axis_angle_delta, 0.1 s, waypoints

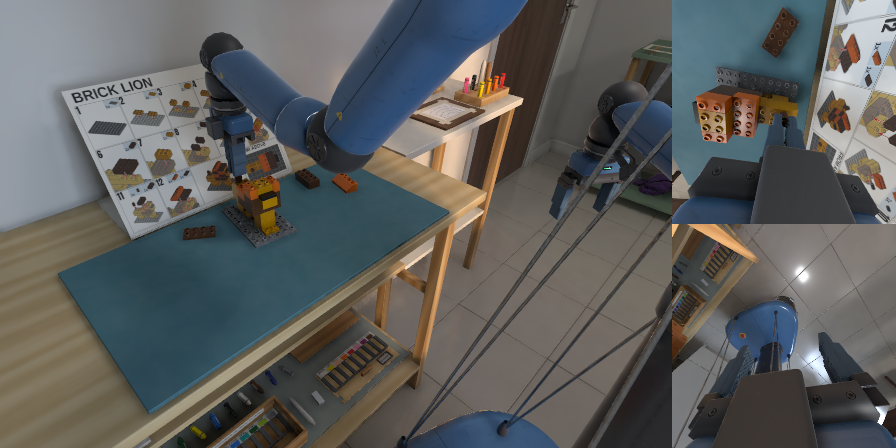R 246 -251 60, 0 0 -100, -21 -98 0, 94. L 584 371 114, 0 0 -100, 98 22 0, 8. Camera -216 516 539, 74 -34 -58, -41 -91 2

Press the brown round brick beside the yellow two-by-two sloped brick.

right position: 0.0 -0.1 0.0; rotation: 0.01 -0.01 -1.00 0.7
left position: -0.1 -0.1 -0.7; rotation: -0.39 0.90 -0.20 0.1; gripper: 0.0
